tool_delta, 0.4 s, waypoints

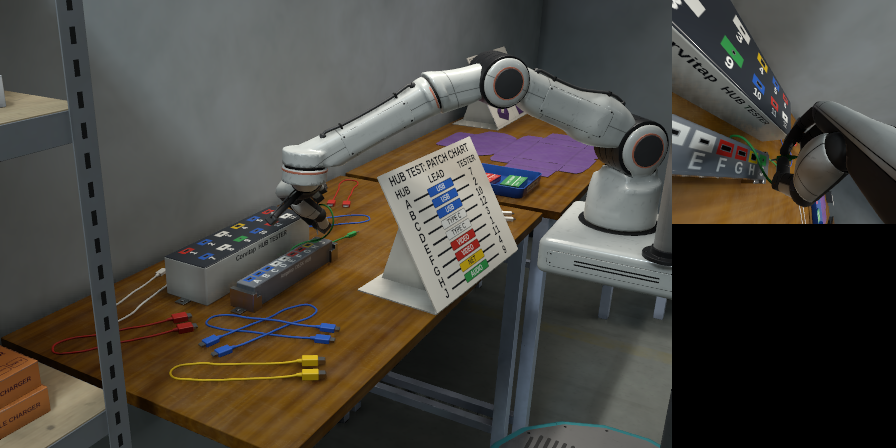R -38 596 1559, 43 80 42, -56 -13 82, 0, tips 25 53 154, 27 78 157, 9 65 88, -14 61 79, -31 59 72. Base. Camera 1560, 0 36 93, 100 -1 0

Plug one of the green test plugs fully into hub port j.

R505496500508514507501t501509496i501490494r500500500l501500500 B500500500
